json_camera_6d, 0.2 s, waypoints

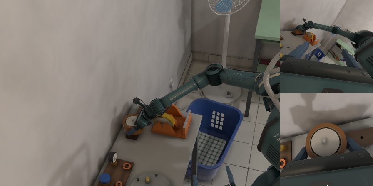R -33 159 1800, -55 46 70, 33 -65 69, 101. L 254 289 1283, -2 -64 77, 91 -33 -25, 110. Base. Camera 1408, -9 -72 -69
{"right": {"position": [-0.033, 0.159, 1.800], "rotation": [-0.769, -0.607, -0.200, 0.330, -0.645, 0.689], "gripper": 0.101}, "left": {"position": [0.254, 0.289, 1.283], "rotation": [-0.412, -0.697, -0.587, 0.911, -0.327, -0.251], "gripper": 0.110}, "base": [0.000, 0.000, 0.000]}

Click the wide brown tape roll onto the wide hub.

{"right": {"position": [-0.030, 0.142, 1.787], "rotation": [-0.765, -0.642, -0.056, 0.426, -0.569, 0.704], "gripper": 0.086}, "left": {"position": [0.254, 0.290, 1.283], "rotation": [-0.412, -0.697, -0.588, 0.911, -0.327, -0.251], "gripper": 0.110}, "base": [0.000, 0.000, 0.000]}
